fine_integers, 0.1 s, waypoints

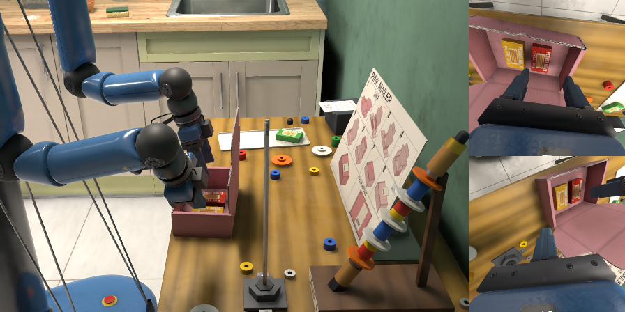R 439 -165 141, 21 49 -85, 0 87 50, 0. L 422 61 100, 27 -1 -96, 2 100 -1, 68. Base. Camera 600 -1089 753, -8 88 -48, 100 8 -2
43858,-16466,14078,867,28382,7601,0,42245,6078,10047,231,28694,-110,6791,0,0,0

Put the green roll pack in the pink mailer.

43878,-16406,14037,838,28419,7466,0,43578,11873,10714,7,28725,-48,6791,2,-23,0
